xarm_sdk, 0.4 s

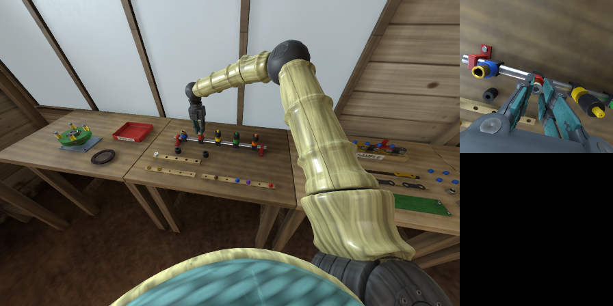R 923 -166 114, 0 0 -100, -54 -84 0, 19. Head -22 43. Camera 127 -32 666, 67 -28 -69, -38 -93 0
arm.set_servo_cartesian([922.5, -166.0, 114.3, -179.9, 0.1, -32.8])
arm.set_gripper_position(143)
head.move(-22.3, 43.3)

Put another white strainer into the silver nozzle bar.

arm.set_servo_cartesian([922.8, -166.4, 114.0, -179.8, 0.1, -32.8])
arm.set_gripper_position(334)
